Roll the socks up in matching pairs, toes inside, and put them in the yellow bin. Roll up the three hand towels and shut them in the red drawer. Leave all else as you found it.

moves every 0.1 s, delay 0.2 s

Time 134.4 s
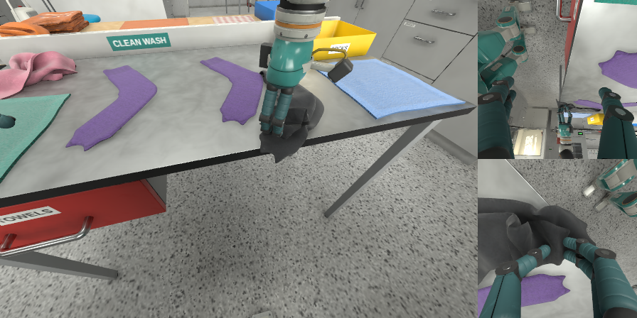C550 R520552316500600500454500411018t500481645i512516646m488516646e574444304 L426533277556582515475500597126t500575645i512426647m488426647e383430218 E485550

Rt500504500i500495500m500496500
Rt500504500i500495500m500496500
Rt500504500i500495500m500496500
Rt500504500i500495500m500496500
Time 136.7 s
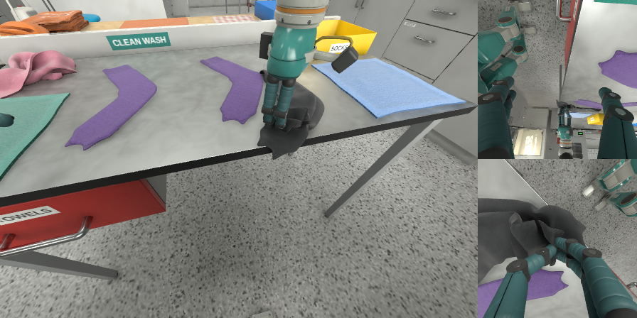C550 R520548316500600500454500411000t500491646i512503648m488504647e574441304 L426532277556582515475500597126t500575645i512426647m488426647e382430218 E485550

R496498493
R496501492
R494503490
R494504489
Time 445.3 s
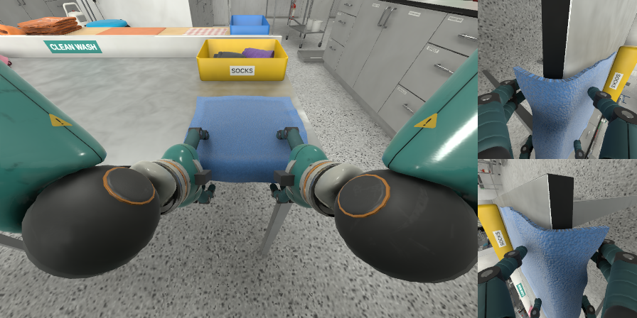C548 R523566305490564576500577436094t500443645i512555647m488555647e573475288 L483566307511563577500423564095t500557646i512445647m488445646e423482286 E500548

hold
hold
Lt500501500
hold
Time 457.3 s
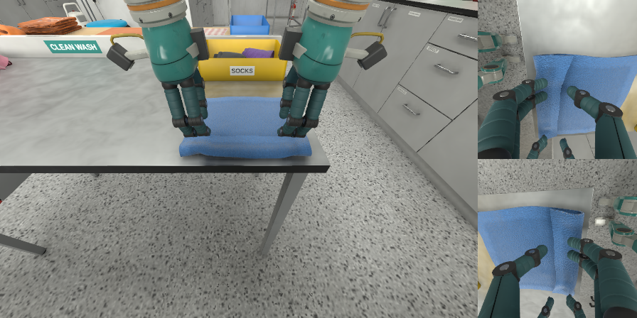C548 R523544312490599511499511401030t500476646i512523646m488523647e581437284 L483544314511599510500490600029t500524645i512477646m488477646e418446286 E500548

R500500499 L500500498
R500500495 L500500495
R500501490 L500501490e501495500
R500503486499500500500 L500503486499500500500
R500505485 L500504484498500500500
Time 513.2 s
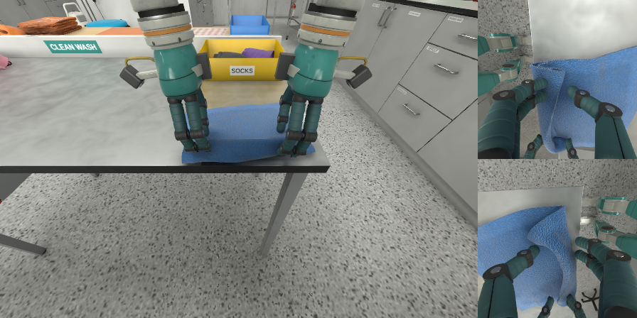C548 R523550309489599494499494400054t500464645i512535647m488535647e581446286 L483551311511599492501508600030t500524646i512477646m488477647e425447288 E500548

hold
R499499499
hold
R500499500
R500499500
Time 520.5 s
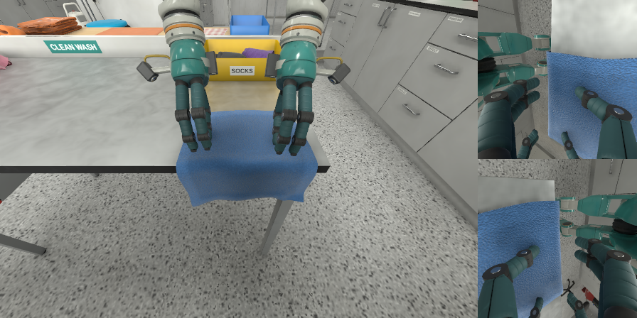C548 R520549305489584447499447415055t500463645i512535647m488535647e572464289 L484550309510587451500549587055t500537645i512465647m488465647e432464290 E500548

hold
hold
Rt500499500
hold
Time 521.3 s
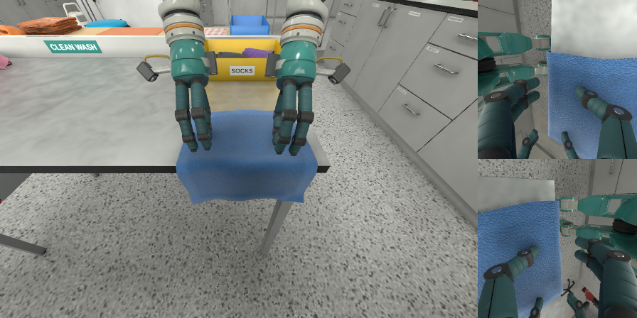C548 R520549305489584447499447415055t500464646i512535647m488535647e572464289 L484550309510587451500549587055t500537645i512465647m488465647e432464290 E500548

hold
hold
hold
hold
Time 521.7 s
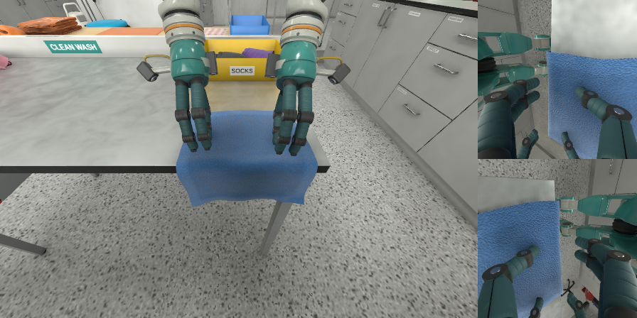C548 R520549305489584447499447415055t500463645i512535647m488535647e572464289 L484550309510587451500549587055t500537645i512465647m488465647e432464290 E500548

hold
hold
hold
hold
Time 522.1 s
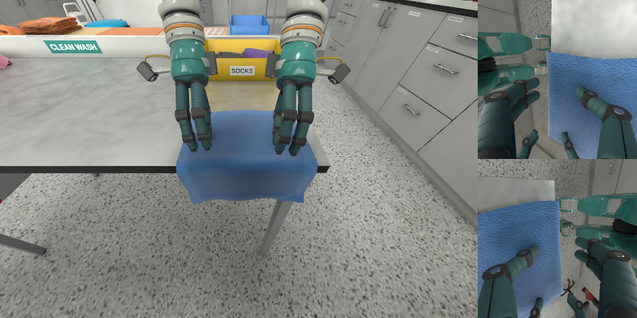C548 R520549305489584447499447415055t500463645i512535647m488535647e572464289 L484550309510587451500549587055t500537645i512465647m488465647e432464290 E500548

hold
hold
hold
R500501502502500500500t500500501 L500501502
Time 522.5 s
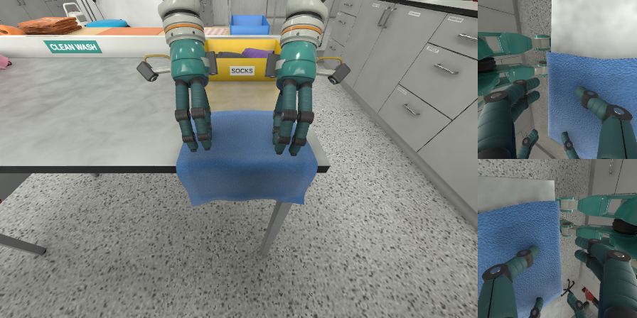C548 R520549305489584447499447415055t500463645i512535647m488535647e572464289 L484550309510587451500549587055t500537645i512465647m488465647e432464290 E500548

R500501505503500500500 L500502505501500500500
R500502508504500500500 L500502508503500500500
R500502509505500500500t500499500 L500502510504500500500
R500502510506500500500e499494501 L500502512505500500500
R500503510506500500500t500498500e498494501 L500503512505500500500
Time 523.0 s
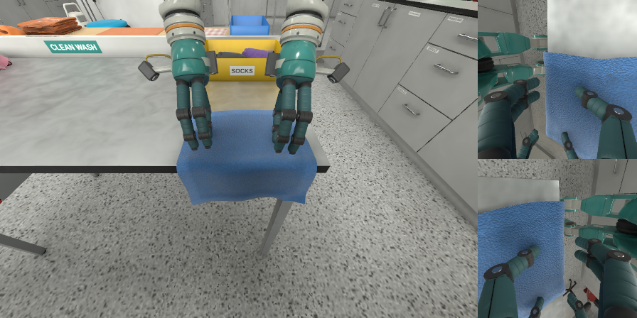C548 R520550307489586451499450413054t500464646i512535647m488535647e572464289 L484550311510588453500547588054t500536645i512465647m488465647e433464290 E500548

R500502510505500500500 L500503512505500500500
R500502510505500500500t500497500 L500503512505500500500t500504501
R500503510505500500500 L500503512505500500500t500505501
R500503510505500500500t500496500 L500503512504500500500
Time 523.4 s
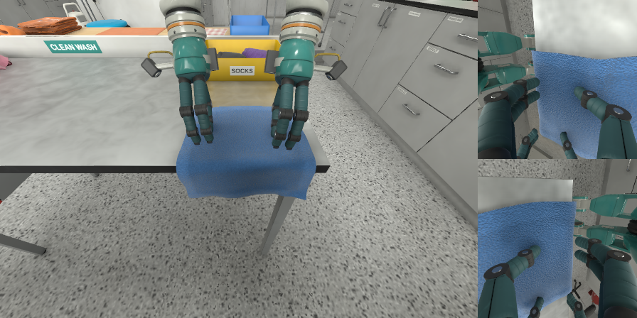C548 R520550311489590458499458409053t500465646i512535647m488535647e572462289 L484551316510591459500541591053t500535645i512465647m488465647e434464291 E500548

R500503510505500500500 L500503512504500500500t500506501
R501502511505500500500 L500503511505500500500t500507501
R501502511505500500500t500495501 L500503512505500500500
R500503511505500500500 L500503512504500500500e504498501
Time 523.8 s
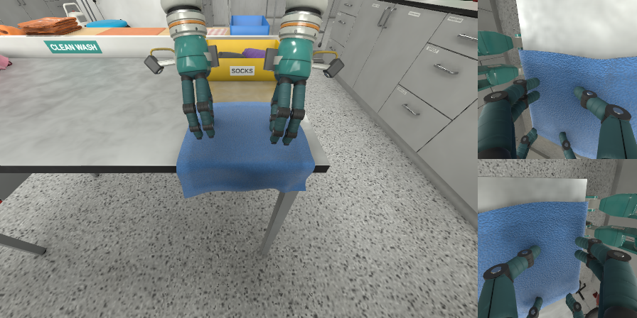C548 R520551316489593466500465406053t500465645i512535647m488535647e572461290 L484551321510593465500535594053t500534645i512465647m488465647e434464291 E500548

R500502510505500500500 L500503512504500500500t500507501e505498501
R501502510505500500500 L500504512505500500500
R501502511505500500500 L499503512505500500500
R500502510504500499500t500496500 L499503511504500500500t500507500
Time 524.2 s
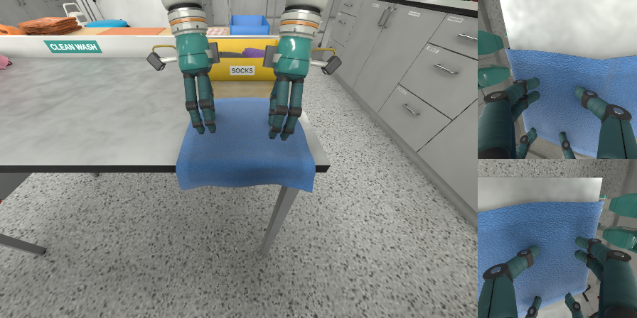C548 R520551320489596473500473404054t500464645i512535647m488535647e572460290 L485552326511595472501528596054t500536645i512465647m488465647e435462291 E500548

R500502509503500499500 L500503509503500500500
R500501506503500500500t500497500e497497500 L500503507502500500500t500505500
R500501503e498497500
L500502502
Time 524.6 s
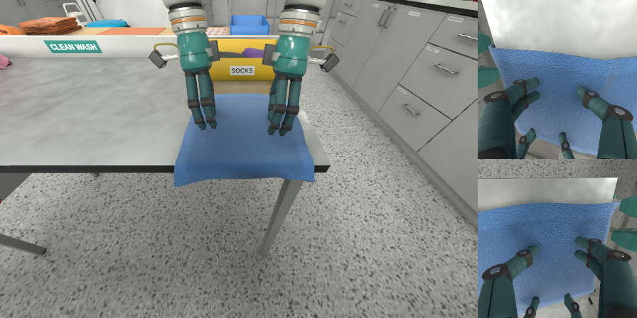C548 R520552325490597479500479402056t500462646i512535647m488535647e572460290 L484552330511597479501521598057t500539645i512465647m488465647e436462291 E500548

Rt500500501 L500502500500500500500t500502501
Rt500501500 L500502500t500501501
hold
R500501500t500502500 Lt500500501
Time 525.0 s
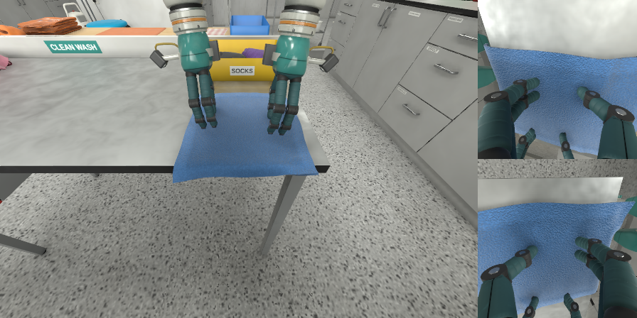C548 R520552326489598481500481402058t500460646i512535647m488535647e571459290 L484552331511597480501520598058t500540645i512465647m488465647e436463291 E500548

hold
Rt500502500 Lt500500501
Lt500500499
hold
R500500500t500501500 L500501499t500500499
R500497500 L500498499t500499500
R500494500 L500495499
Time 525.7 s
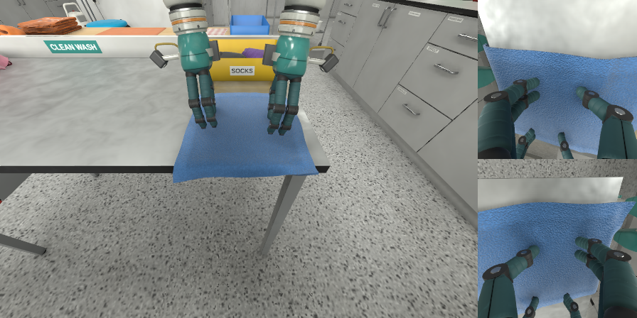C548 R520552326489598481500481402055t500463646i512535647m488535647e571459290 L484552332511597480501520598056t500538645i512465647m488465647e436462291 E500548

R500493500 L500493500
R500494500 L500494500t500499500
hold
hold
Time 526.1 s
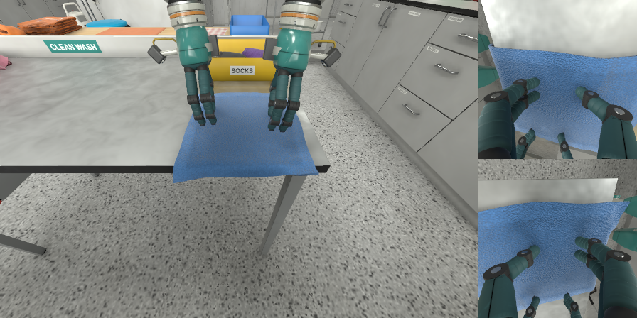C548 R520550325489598481500481402054t500464646i512535647m488535647e572458289 L484550331511597480501520598056t500537645i512465647m488465647e435461291 E500548

hold
R500500500
Rt500498500i500502500m500502500 Lt500502500i500497500m500497500
R501499499503501500500t500491500i500509500m500509500 L500499497503500501500t500508500i500491500m500491500
R503497497507500500500 L499497493506500501500m500492500
R504495493511500499500 L498494488511500500500
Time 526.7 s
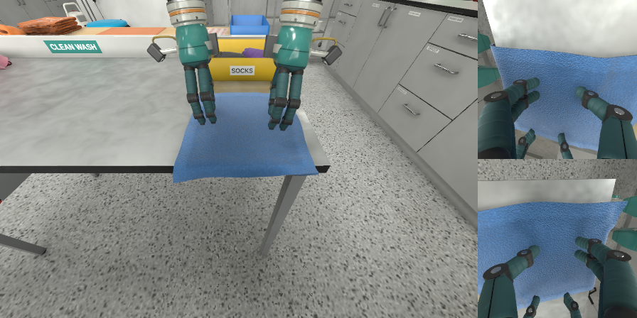C548 R520549325489598481500481402055t500464646i512536647m488535647e572457289 L484550331511597480501520598056t500537645i512464647m488464647e435461291 E500548

R505494490514500499500e512470494 L498494483515500500500e481465495
R504494488517500500500e509465493 L498494480516500500500e488460493
R503494486517500500500e503466493 L498494478516500500500
R502495484515500500500e496469493 L499496478515500500500
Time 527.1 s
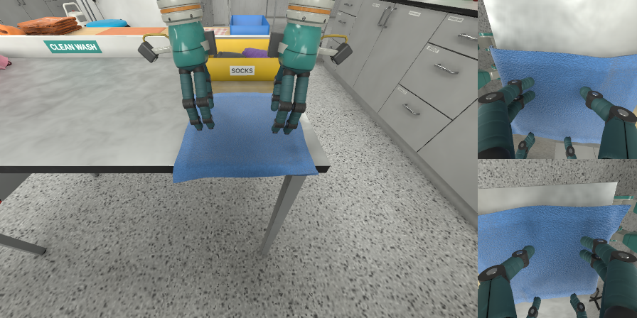C548 R522547323490599496499496400071t500455646i512544647m488544647e577448288 L484548327510599496501504600071t500544645i512456647m488457647e429450289 E500548

R501496483515500500500e496476494 L499497477514500500500e505473494
R500497480514500500500e502488496 L500497475513500500500e500484495
R500499477513500500500e507499498 L499499475513499500500e497494498
R499497478513500500500 L500497477513499500500
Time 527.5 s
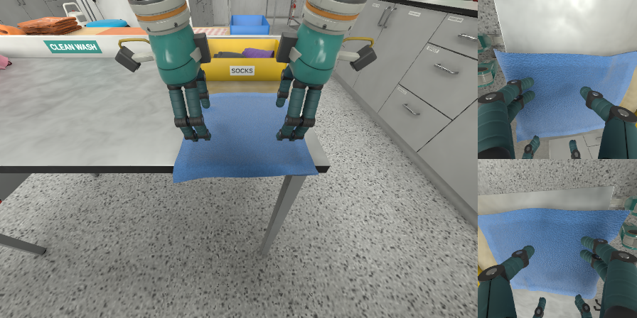C548 R523545316490597520500520402072t500455646i512544647m488544647e577435285 L483545318510598519501481598071t500545645i512456647m488457647e429435286 E500548

R499498477513500500500 L500498477513500500500
R499500477514501501500 L500500478513500500500
R499501477514501501500 L500501478514500500500
R500505476514500500500 L501505477514500500500
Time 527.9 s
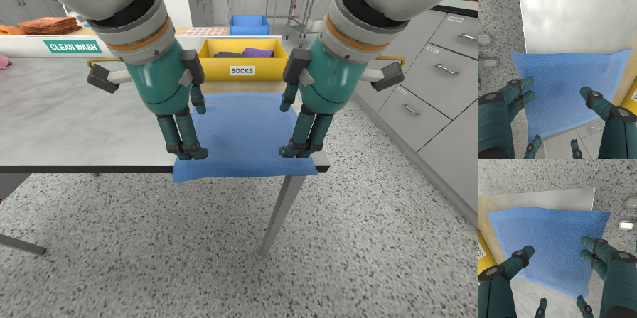C548 R523544306490592538500538407072t500455646i512544647m488544647e580436284 L483544307510592537501462593071t500545645i512456647m488457647e427435286 E500548

R499509476514500500500 L500510477514500500500
R499514479514500500500 L500514479514500500500
R499516484514500500500 L500516484514500500500
R500519490512500500500 L500519490512500500500
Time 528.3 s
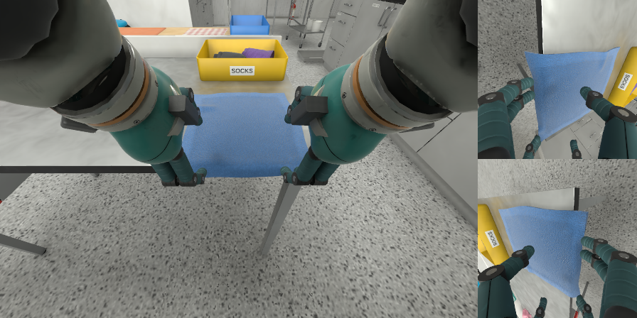C548 R523546296490582556500556417072t500455646i512544647m488544647e578448287 L483546298511582556501444583071t500545645i512456647m488457647e429446289 E500548

R500521496510500500500 L500522496510499500500
R500521500509500500500 L500521501509499500500
R500520503508500500500 L500519504508500500500
R500513511506500500500 L500513511506500500500
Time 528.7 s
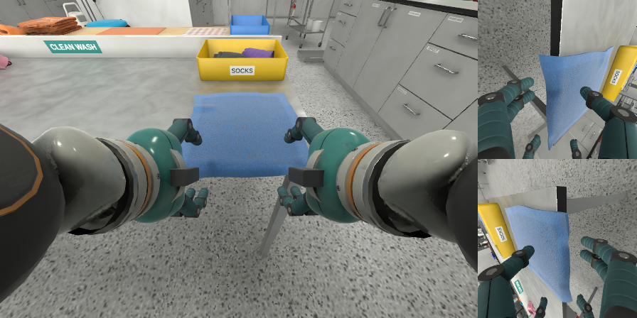C548 R523554292490571570500570429072t500455646i512544647m488544647e571465289 L483554293511571570500430571071t500545645i512456647m488457647e436463291 E500548

R501507518503500500500 L500507518503500500500
R501502518502500500500 L500502519
R500500514 L499500514e500492501
R500498508 L499499507500500500500e502494501
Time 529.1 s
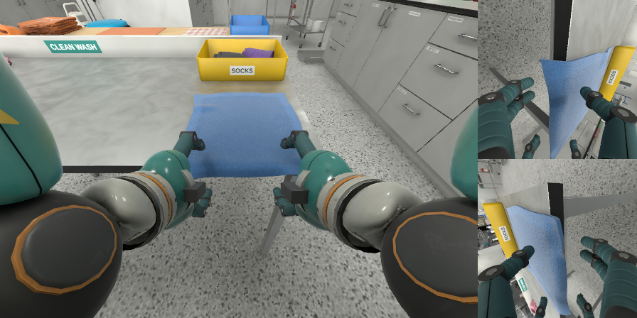C548 R522559297489564576499577436072t500455646i512544647m488544647e569472289 L483560298511564576500424565071t500545645i512456647m488457647e438470290 E500548

R500499503 L500499503e501498500
hold
hold
R500500500
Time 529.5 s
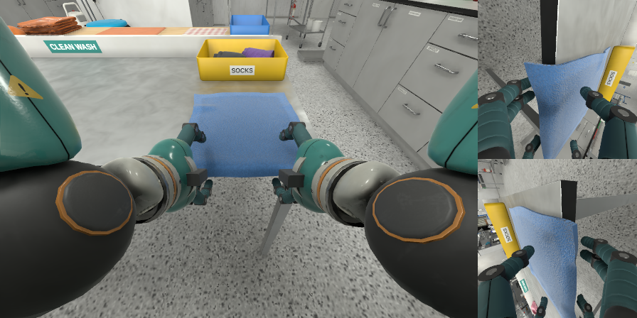C548 R523559301489563577500577436072t500455646i512544647m488544647e570470289 L483559302511564576500423564071t500545645i512456647m488457647e438467291 E500548

hold
Rt500505500i500495500m500495500 L500500499t500495500i500505500m500505500
R500499499 L500499498
R500497498t500505500i500495500m500495500 L500498498t500495500m500505500
R500497497t500505500i500495500m500495500 L500497498t500495500i500505500m500505500
R500497497t500505500i500495500m500495500 L500497498t500495500i500505500m500505500
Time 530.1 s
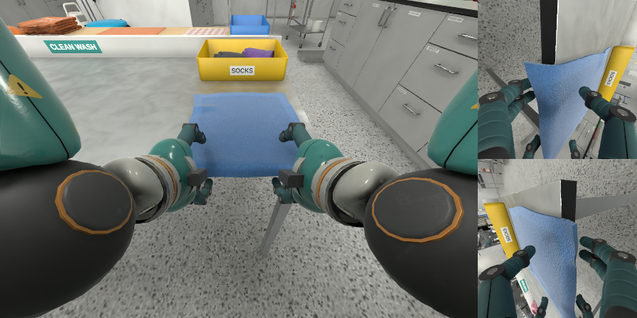C548 R523559300489563577500577436066t500458646i512541647m488541647e570470289 L483559302511564576500424564065t500542645i512459647m488459647e438467291 E500548

R500497498t500505500i500495500m500495500 L500497498t500495500i500505500m500505500
R500497498t500505500i500495500m500495500 L500496498t500495500i500505500m500505500
R500497498t500505500i500495500m500495500 L500497498t500495500i500505500m500505500
R500497498t500505500i500495500m500495500 L500497498t500495500i500505500m500505500
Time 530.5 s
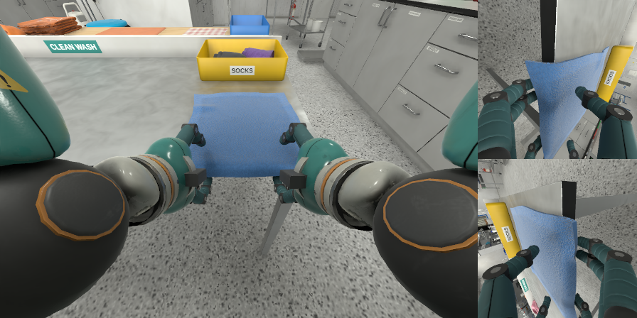C548 R522558299489563577500577436057t500463646i512537647m488536647e570470289 L483558301511564576500424565056t500537645i512463647m488464647e438466291 E500548

R500497498t500505500i500495500m500495500 L500497497t500495500i500505500m500505500
R500497497t500505500i500495500m500495500 L500497497t500495500i500506500m500505500
R500497497t500505500i500494500m500495500 L501497498t500495500i500506500m500505500
R500497498t500506500i500494500m500495500 L501497498t500495500i500506500m500505500
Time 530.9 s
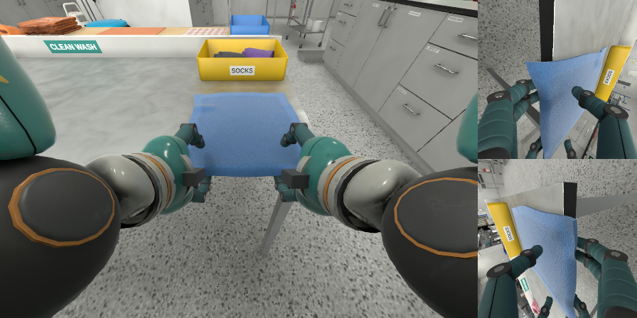C548 R523556298489563577500577436044t500469646i512531647m488531647e570469289 L483557300511564576500424564044t500531645i512469647m488470647e438466291 E500548

R500497498t500505500i500494500m500495500 L500497497t500495500i500506500m500505500
R500497497t500505500i500494500m500494500 L500497497t500495500i500506500m500505500
R500497497t500505500i500494500m500495500 L500497497t500495500i500506500m500505500
R500497497t500505500i500494500m500494500 L500497498t500495500i500506500m500505500
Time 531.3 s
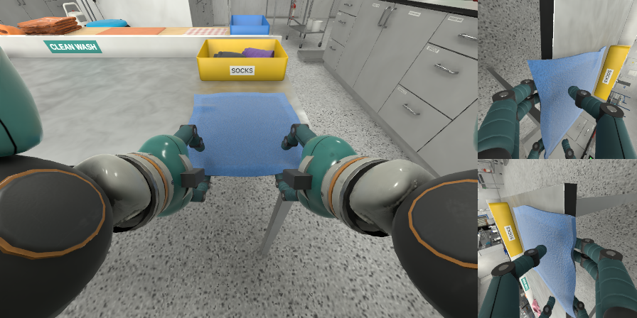C548 R523555297489563577500577436033t500475646i512525647m488526647e570468289 L483555299511564576500424564033t500525645i512475647m488475647e438465291 E500548

R500497498t500505500i500494500m500494500 L500497498t500495500i500506500m500505500
R500498498t500505500i500494500m500494500 L500498497t500495500i500506500m500505500
R500500497t500505500i500494500m500494500 L500500497t500495500i500506500m500505500
R500502497t500505500i500494500m500494500 L500502498t500495500i500506500m500505500
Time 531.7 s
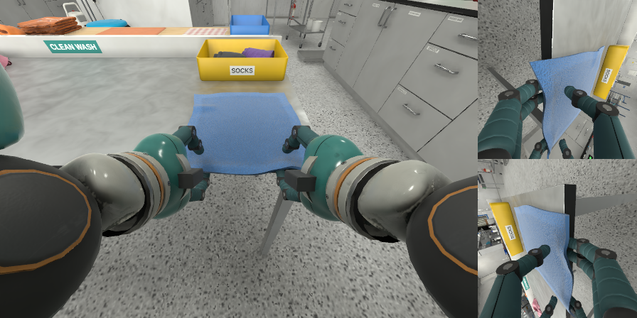C548 R523553296489563577500577436020t500481646i512517647m488518647e570468289 L483554298511564576500424564020t500519645i512483647m488481647e438465291 E500548

R500503498t500505500i500494500m500494500 L500503498t500495500i500506500m500505500
R500503498t500505500i500494500m500494500 L500503498t500495500i500506499m500505500
R500503498t500505500i500494500m500494500 L500502498t500495500i500506499m500505500
R500502498t500505500i500494500m500494500 L500502498t500495500i500506500m500505500
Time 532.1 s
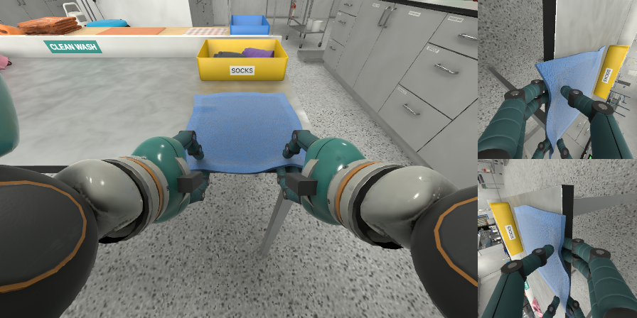C548 R523554295489563577500577436007t500487646i512511647m488512647e570469289 L483554297511564576500424564008t500513645i512489647m488487647e439466291 E500548

R500502498t500506499i500493499m500494499e496500500 L500503498t500495500i500505500m500505500
R500502498t500505499i500492499m500493499 L499502498t500495500i500506500m500506500
Rt500505498i500495498m500496498 Lt500493500i500506499m500506500
Rt500509496i500492496m500493497 Lt500498499m500507499
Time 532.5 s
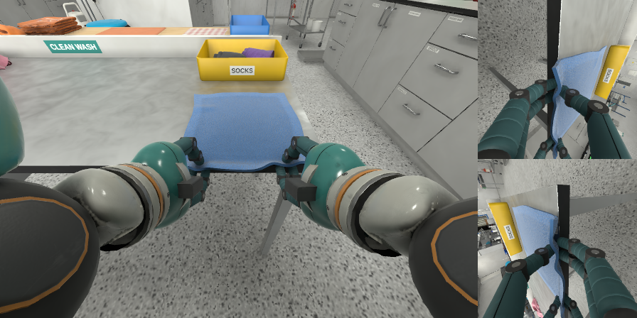C548 R523555294489563577499577436001t500489647i512507648m488507648e569470289 L483556296511564576500424564000t500509646i512494648m488492647e439467291 E500548

Rt500513495i500489495m500491496 Lt500494497i500507497m500505498
Rt500514494m500490496 Lt500490495i500510495m500508496
Lt500486494i500512495m500509496
Lt500485494i500512495m500510496
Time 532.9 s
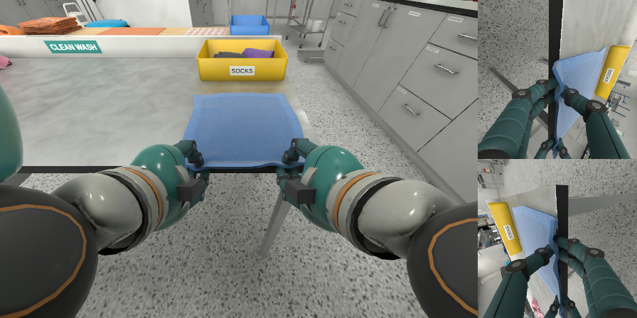C548 R523555294489563577500577436000t500489647i512507648m488507648e569470289 L483556295511564576500424564000t500509648i512494649m488494648e439467290 E500548

Lt500486494
Ri500488495
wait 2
R500498502496500500500 L500498502496500501500
R500494504491500500500 L500495504492500501500
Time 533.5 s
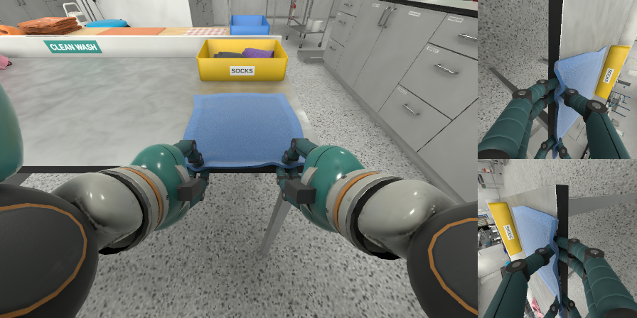C548 R523555294489563577500577436000t500489647i512507648m488506648e569470289 L483556295511564576500424564000t500509647i512495648m488494648e439467290 E500548

R500491507487500500500 L500492506487500500500
R500491507483500500500 L501490507483500500500
R500492507482500499500 L501491507482500500500
R500493508481500500500 L500492506482500499500
